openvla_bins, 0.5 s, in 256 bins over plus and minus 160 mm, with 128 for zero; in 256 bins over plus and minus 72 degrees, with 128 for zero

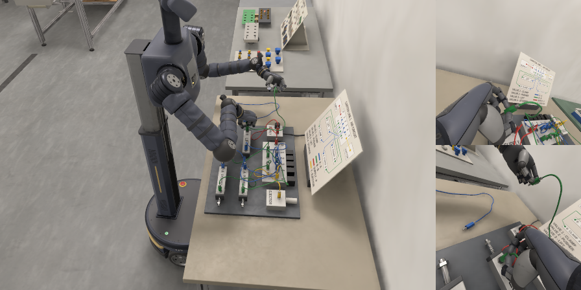R 152 -90 1874, 7 70 71, 90 -35 26, 0, tips 18 37 104, 19 56 106, 7 45 63, -10 43 56, -22 41 51. L 297 -266 1869, -6 89 -45, -100 -2 9, 2, tips 17 -34 106, 19 -57 108, 6 -45 62, -10 -43 56, -22 -42 51. Base. Camera 1250, -4 -75 -66

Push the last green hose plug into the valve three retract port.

127 135 133 128 128 128 0 128 128 128 128 128 128 128 128 128 128 128 128 128 128 128 128 128 128 128 128 128 0 128 128 128 128 128 128 128 128 128 128 128 128 128 128 128 128 128 128
